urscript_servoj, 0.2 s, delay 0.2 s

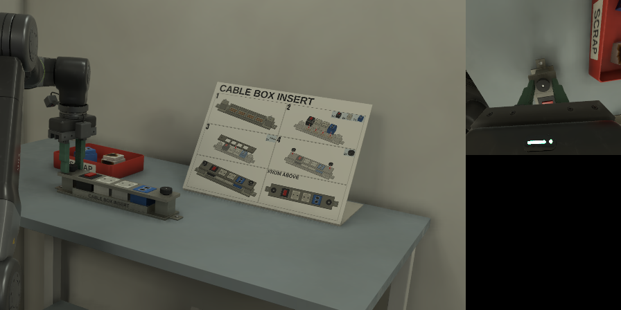R joints -71 32 66 0 82 -52, 291 489 914, 0 0 -100, 83 55 0, 35. Torso joints 263. Base. Camera 30 -1039 1352, 40 89 -24, 92 -39 8
servoj([-1.2474, 0.5552, 1.1471, 0.0043, 1.4338, -0.9100])
rq_move(174)
set_torso([0.263])
set_base([0.000, 0.000, 0.0000])

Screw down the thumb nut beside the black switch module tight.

servoj([-1.2474, 0.5568, 1.1430, 0.0025, 1.4377, -1.8260])
set_base([0.000, 0.000, 0.0001])
